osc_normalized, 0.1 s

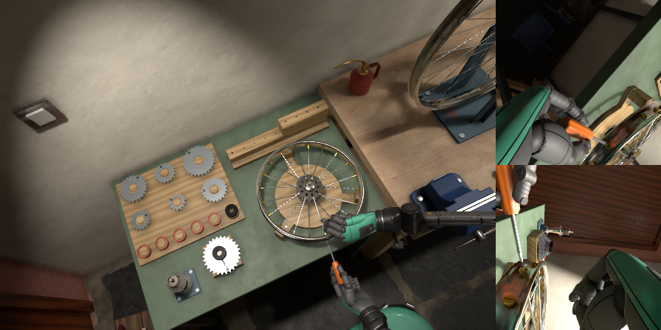R 553 -23 148, 83 36 -42, -24 92 31, 0, tips 21 44 80, 17 48 124, 6 44 75, -10 40 66, -23 39 60. L 432 17 54, 95 -26 15, -20 -19 96, 11, tips 14 -32 124, 23 -59 125, 6 -57 125, -10 -43 56, -22 -42 50. Base. Camera 387 207 1181, 39 -13 -91, -54 -83 -11

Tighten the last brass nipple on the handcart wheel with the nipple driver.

[0.000, 0.000, 0.000, 0.000, 0.000, 0.000, 1.00, 0.000, 0.000, 0.000, 0.000, 0.000, 0.000, 0.000, 0.000, 0.000, 0.000, 0.000, 0.000, 0.000, 0.000, 0.000, 0.000, -0.003, 0.001, -0.284, 0.087, -0.062, 1.00, 0.000, 0.000, 0.000, 0.000, 0.000, 0.000, 0.000, 0.000, 0.000, 0.000, 0.000, 0.000, 0.000, 0.000, 0.000, 0.000, 0.000, 0.000]
